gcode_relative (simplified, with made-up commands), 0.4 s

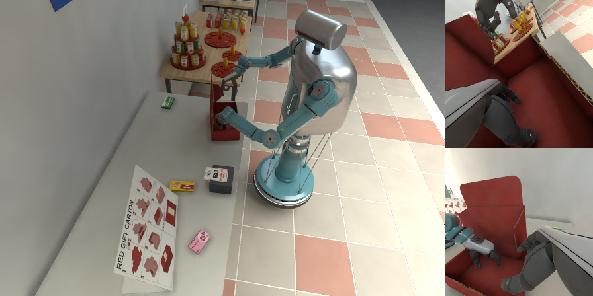R 476 -120 932, -4 72 -69, 100 6 0, 40, tips 15 8 125, 16 83 126, 6 43 74. L 520 39 797, 1 -1 -100, -39 92 -1, 43, tips 17 -5 124, 16 -83 125, 6 -44 73. Base. Camera 555 1197 1912, -3 -66 -75, -100 0 4

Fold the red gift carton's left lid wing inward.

T1 G91 G1 X-16.1 Y-15.0 Z-2.7 A-5.4 B-1.8 C9.0 S40.6
T1 M100 (index) -1.1 1.4 0.8
T2 G91 G1 X-28.5 Y5.5 Z45.3 A0.2 B0.1 C5.7 S41.6
